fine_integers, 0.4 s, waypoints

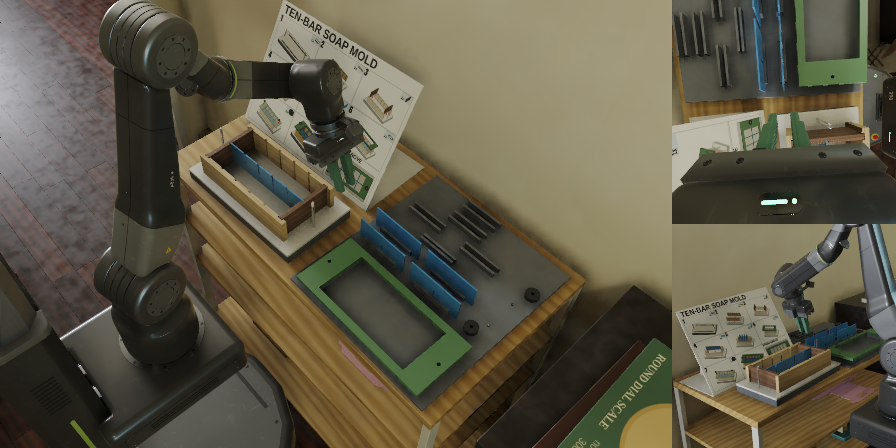R 495 -46 848, 1 -33 -94, -100 -2 0, 18. Base. Camera -101 -710 1824, 41 47 -78, 75 -66 0
49508,-4564,84834,20593,-20149,3517,1825,0,0,0

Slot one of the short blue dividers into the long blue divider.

53901,-13799,81002,20367,-20351,3508,1825,3,-2,-1
